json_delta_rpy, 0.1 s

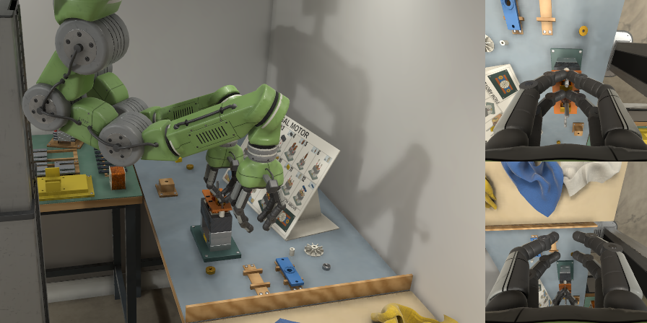R 390 -376 1076, 0 0 -100, -100 0 0, 20, tips 18 -18 147, 18 18 146, -18 18 147, -18 -18 147. L 401 -77 979, 0 0 -100, -100 -1 0, 0, tips 18 7 146, 18 -6 146, -18 -7 146, -18 6 146. Base. Camera 18 -1387 1703, 28 86 -42, 96 -28 7

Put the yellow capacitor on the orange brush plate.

{"left": {"position": {"x": 0.6, "y": 0.2, "z": 5.3}, "thumb": {"thumb_x": 0.0, "thumb_y": 3.0, "thumb_z": 1.3}, "index": {"index_x": 0.0, "index_y": -3.3, "index_z": 0.7}, "middle": {"middle_x": 0.0, "middle_y": -2.2, "middle_z": 0.6}, "ring": {"ring_x": 0.0, "ring_y": 2.5, "ring_z": 0.4}}}
